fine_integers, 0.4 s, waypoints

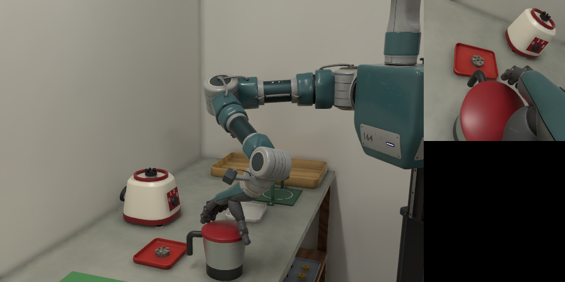R 440 -102 108, 13 5 -99, 35 -94 0, 96, tips 15 -29 113, 21 124 112, 4 125 112, -13 125 110, -30 121 89. Base. Camera 795 840 579, -32 -92 -23, -95 33 0
44001,-10227,10760,-30611,-5549,-2110,9600,1521,-2883,11257,2098,12354,11242,395,12512,11242,-1262,12509,10976,-2956,12056,8881,0,0,0

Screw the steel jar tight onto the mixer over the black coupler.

43924,-10251,10060,-30604,-5540,-2103,9566,1517,-2154,11687,2092,11794,11545,396,12213,11392,-1269,12504,10983,-2957,12064,8912,-9,3,0
